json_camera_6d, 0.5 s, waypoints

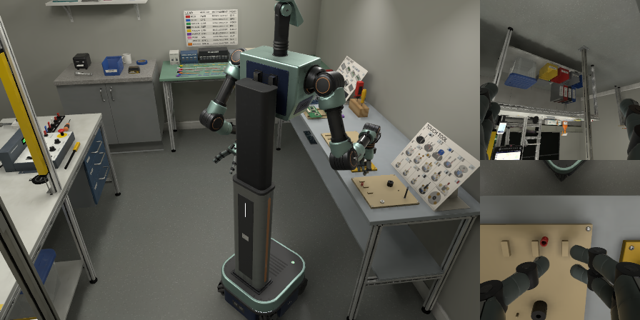R 644 55 1800, 3 84 55, -17 -53 83, 22, tips 0 -20 145, 12 19 147, -12 18 147. L -94 33 1960, -59 81 -6, 63 41 -66, 126, tips 0 75 145, 12 -74 147, -12 -74 147. Base. Camera 1964, -1 -84 -54
{"right": {"position": [0.644, 0.055, 1.800], "rotation": [-0.985, 0.116, -0.130, -0.173, -0.533, 0.828], "gripper": 0.022, "thumb": [0.000, -0.020, 0.145], "index": [0.012, 0.019, 0.147], "middle": [-0.012, 0.018, 0.147]}, "left": {"position": [-0.094, 0.033, 1.960], "rotation": [0.508, 0.422, 0.751, 0.631, 0.412, -0.658], "gripper": 0.126, "thumb": [0.000, 0.075, 0.145], "index": [0.012, -0.074, 0.147], "middle": [-0.012, -0.074, 0.147]}, "base": [0.000, 0.000, 0.000]}

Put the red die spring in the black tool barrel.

{"right": {"position": [0.644, 0.084, 1.800], "rotation": [-0.445, 0.502, -0.742, -0.895, -0.230, 0.382], "gripper": 0.022, "thumb": [0.000, -0.020, 0.146], "index": [0.012, 0.019, 0.147], "middle": [-0.012, 0.019, 0.147]}, "left": {"position": [-0.094, 0.033, 1.960], "rotation": [0.508, 0.423, 0.751, 0.631, 0.411, -0.658], "gripper": 0.126, "thumb": [0.000, 0.075, 0.145], "index": [0.012, -0.074, 0.147], "middle": [-0.012, -0.074, 0.147]}, "base": [0.000, 0.000, 0.000]}
